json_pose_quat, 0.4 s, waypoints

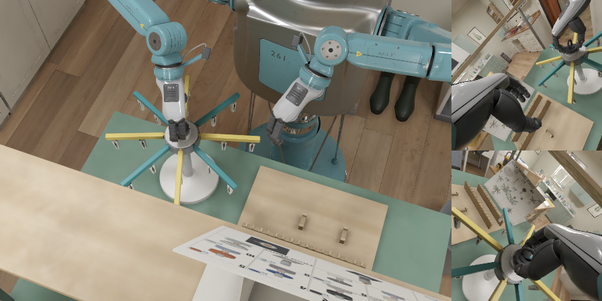R 470 -176 259, 0 1 -100, 93 38 0, 32, tips 14 23 124, 22 71 125, 4 69 125. L 425 69 332, 0 0 -100, -94 34 0, 50, tips 15 -14 124, 21 -80 125, 4 -79 125. Base. Camera 1098 232 1400, -46 -21 -86, -38 92 -2
{"right": {"position": [0.470, -0.176, 0.259], "rotation": [0.004, -0.557, -0.830, -0.002], "gripper": 0.032, "thumb": [0.014, 0.023, 0.124], "index": [0.022, 0.071, 0.125], "middle": [0.004, 0.069, 0.125]}, "left": {"position": [0.425, 0.069, 0.332], "rotation": [0.001, -0.573, 0.820, 0.002], "gripper": 0.050, "thumb": [0.015, -0.014, 0.124], "index": [0.021, -0.080, 0.125], "middle": [0.004, -0.079, 0.125]}, "base": [0.000, 0.000, 0.000]}

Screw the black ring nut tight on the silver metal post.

{"right": {"rotation": [0.001, -0.807, -0.591, -0.002], "gripper": 0.017, "thumb": [0.017, 0.042, 0.120], "index": [0.021, 0.058, 0.122], "middle": [0.005, 0.064, 0.123]}, "left": {"position": [0.425, 0.070, 0.333]}}
